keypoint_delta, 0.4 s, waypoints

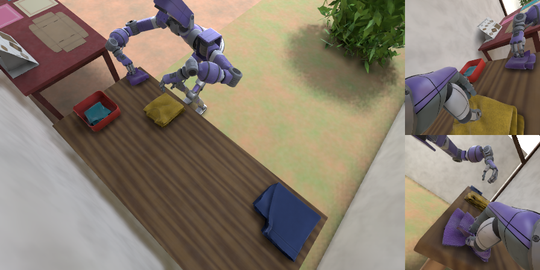R -438 1168 1079, 28 92 -29, 64 -40 -65, 1, tips 16 38 124, 21 53 126, 4 53 126, -12 45 121. L -152 1004 818, -21 98 -2, 97 21 11, 32, tips 15 -24 124, 21 -70 125, 4 -71 125, -12 -71 122. Base. Camera 1196, 5 89 44, 100 -6 0

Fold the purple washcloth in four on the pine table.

R505483494501500500496504506t503532484i498480491m501487494r500498499 L500500500504501501495499499t500501500i500499500m500500500r500500500 B500500500
